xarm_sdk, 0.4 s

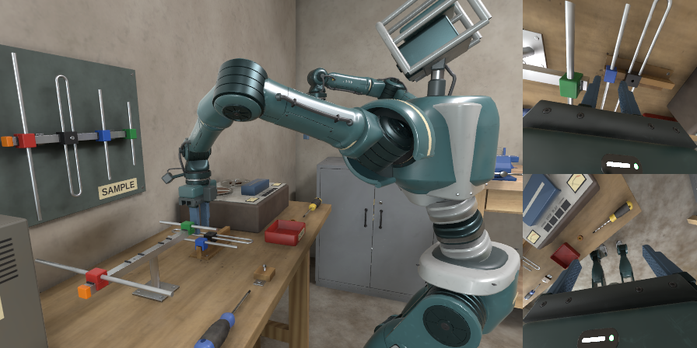R 457 -85 305, 0 0 -100, 0 -100 0, 110. L 433 439 86, 0 0 -100, 44 -90 0, 33. Base. Camera -249 823 366, 74 -65 -18, -67 -75 -2
right.set_servo_cartesian([457.5, -84.7, 304.9, -180.0, 0.0, 0.0])
right.set_gripper_position(850)
left.set_servo_cartesian([433.2, 439.2, 86.3, -179.9, 0.0, 25.9])
left.set_gripper_position(252)
base.move(0.0, 0.0, 0.0)

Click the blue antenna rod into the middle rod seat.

right.set_servo_cartesian([457.5, -84.7, 305.1, -180.0, 0.0, 0.0])
left.set_servo_cartesian([434.2, 439.1, 64.1, -179.9, 0.0, 25.9])
base.move(-0.1, 0.0, 0.0)
